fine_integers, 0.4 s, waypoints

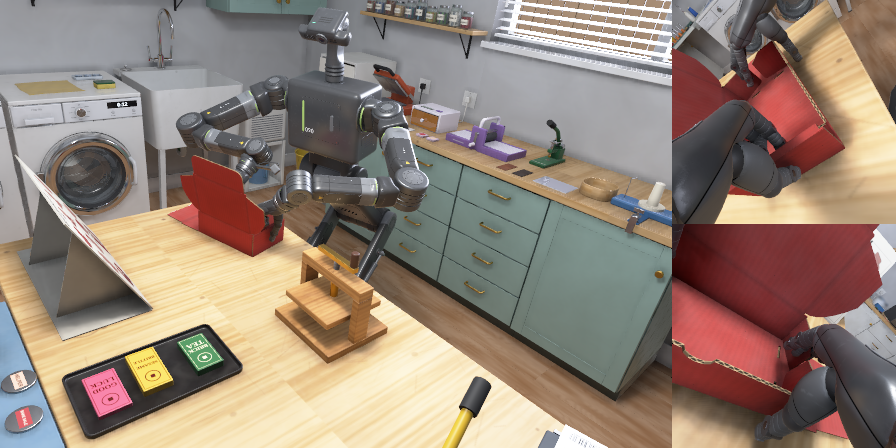R 443 -94 814, 22 -4 -98, 97 -13 22, 96, tips 15 -8 124, 21 103 125, 4 102 126, -13 104 121, -28 102 104. L 476 95 820, 1 -5 -100, 3 100 -5, 4, tips 15 -28 125, 18 -47 120, 7 -47 62, -10 -43 56, -22 -42 51. Base. Camera 1471 888 1522, -77 -44 -46, -53 84 10
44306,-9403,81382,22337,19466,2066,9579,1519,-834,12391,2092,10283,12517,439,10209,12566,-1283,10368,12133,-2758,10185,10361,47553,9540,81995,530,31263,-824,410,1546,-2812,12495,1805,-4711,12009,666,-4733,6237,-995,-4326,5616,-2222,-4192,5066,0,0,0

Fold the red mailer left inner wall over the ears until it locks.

44344,-9548,80617,22591,19376,1996,9574,1512,-838,12388,2097,10264,12523,-1161,12015,11966,-434,7843,12306,-2758,10208,10393,47476,9739,81454,378,31363,-2093,0,1899,-6301,11061,2033,-3550,11325,649,-4552,6285,-1000,-4282,5630,-2196,-4193,5055,-12,2,2
